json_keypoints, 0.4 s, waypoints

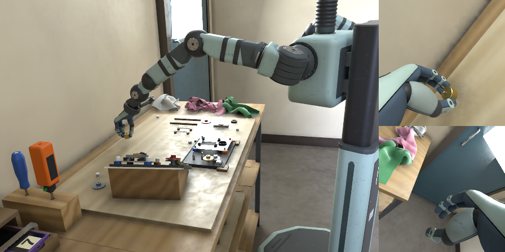R 374 -406 202, 0 0 -100, 100 1 0, 27, tips 12 19 104, 20 60 106, 5 59 106, -8 34 55. L 648 429 48, -4 -2 -100, -92 -38 4, 17, tips 13 -25 104, 20 -56 105, 5 -54 105, -8 -34 52. Base. Camera -402 1137 527, 66 -67 -35, -73 -68 -6
{"right": {"points": [373.7, -406.3, 322.0, 350.5, -406.8, 201.9, 397.9, -406.1, 202.1], "thumb": [12.2, 19.2, 104.4], "index": [19.7, 59.6, 105.5], "middle": [5.5, 58.9, 105.6], "ring": [-8.2, 33.6, 55.1]}, "left": {"points": [652.7, 432.0, 167.9, 631.1, 421.9, 48.8, 665.6, 436.1, 47.2], "thumb": [13.0, -25.2, 104.1], "index": [20.3, -56.2, 105.3], "middle": [5.3, -54.3, 104.8], "ring": [-8.3, -34.1, 51.6]}, "base": [0.0, 0.0, 0.000]}

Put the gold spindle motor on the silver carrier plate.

{"right": {"points": [373.6, -407.0, 321.6, 350.6, -407.8, 201.5, 397.7, -407.0, 201.7], "thumb": [12.2, 19.3, 104.4], "index": [20.7, 59.8, 105.5], "middle": [5.4, 58.6, 105.5], "ring": [-8.2, 33.6, 55.2]}, "left": {"points": [614.3, 352.4, 187.0, 597.7, 347.0, 67.7, 619.9, 353.0, 66.5], "thumb": [13.2, -34.6, 101.4], "index": [19.6, -50.5, 104.1], "middle": [5.1, -49.8, 103.4], "ring": [-8.3, -34.1, 48.8]}, "base": [0.3, -0.6, 0.000]}
